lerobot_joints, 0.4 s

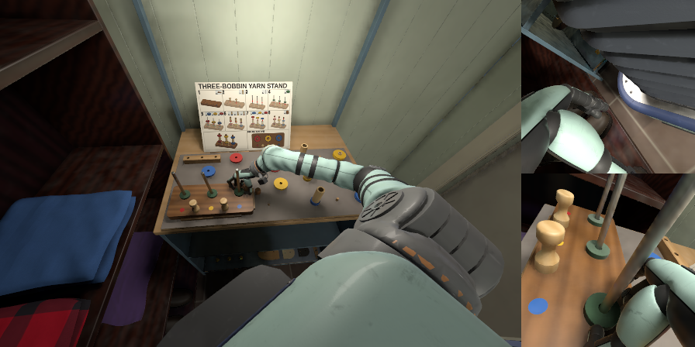R joints 21 54 -32 101 92 -57 15, 428 -215 859, -20 32 -93, 85 53 0, 25, tips 14 13 91, 13 64 92, 5 38 53. L joints -16 14 -32 43 -36 3 38, 39 246 467, -25 13 -96, -85 44 28, 81, tips 13 10 103, 18 -89 104, 3 -90 105. Torso joints 310. Base. Head -36 48. Camera 86 -47 1435, 50 -39 -77, -58 -81 4
{"right_j1.pos": 20.6, "right_j2.pos": 53.9, "right_j3.pos": -32.2, "right_j4.pos": 100.7, "right_j5.pos": 91.6, "right_j6.pos": -56.7, "right_j7.pos": 14.9, "right_grip.pos": 31, "right_thumb_x.pos": 13.7, "right_thumb_y.pos": 13.3, "right_thumb_z.pos": 90.9, "right_index_x.pos": 13.5, "right_index_y.pos": 64.2, "right_index_z.pos": 92.0, "right_middle_x.pos": 5.4, "right_middle_y.pos": 37.5, "right_middle_z.pos": 53.1, "left_j1.pos": -16.1, "left_j2.pos": 14.5, "left_j3.pos": -31.9, "left_j4.pos": 42.6, "left_j5.pos": -36.4, "left_j6.pos": 2.9, "left_j7.pos": 38.3, "left_grip.pos": 100, "left_thumb_x.pos": 12.7, "left_thumb_y.pos": 10.4, "left_thumb_z.pos": 103.3, "left_index_x.pos": 17.8, "left_index_y.pos": -89.0, "left_index_z.pos": 104.3, "left_middle_x.pos": 3.4, "left_middle_y.pos": -89.5, "left_middle_z.pos": 105.2, "t1.pos": 310.5, "forward.pos": 0.0, "left.pos": 0.0, "turn_left.pos": 0.0, "pan.pos": -35.6, "tilt.pos": 47.9}

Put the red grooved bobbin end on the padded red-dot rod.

{"right_j1.pos": 20.8, "right_j2.pos": 55.9, "right_j3.pos": -30.4, "right_j4.pos": 104.7, "right_j5.pos": 91.0, "right_j6.pos": -58.7, "right_j7.pos": 20.9, "right_grip.pos": 36, "right_thumb_x.pos": 13.2, "right_thumb_y.pos": 11.5, "right_thumb_z.pos": 90.9, "right_index_x.pos": 12.5, "right_index_y.pos": 67.1, "right_index_z.pos": 91.9, "right_middle_x.pos": 5.4, "right_middle_y.pos": 37.0, "right_middle_z.pos": 59.7, "left_j1.pos": -16.0, "left_j2.pos": 14.2, "left_j3.pos": -31.5, "left_j4.pos": 42.1, "left_j5.pos": -36.7, "left_j6.pos": 3.3, "left_j7.pos": 37.9, "left_grip.pos": 100, "left_thumb_x.pos": 12.7, "left_thumb_y.pos": 10.3, "left_thumb_z.pos": 103.3, "left_index_x.pos": 17.8, "left_index_y.pos": -89.0, "left_index_z.pos": 104.3, "left_middle_x.pos": 3.4, "left_middle_y.pos": -89.5, "left_middle_z.pos": 105.2, "t1.pos": 311.2, "forward.pos": -0.2, "left.pos": -0.1, "turn_left.pos": 0.0, "pan.pos": -35.5, "tilt.pos": 47.9}
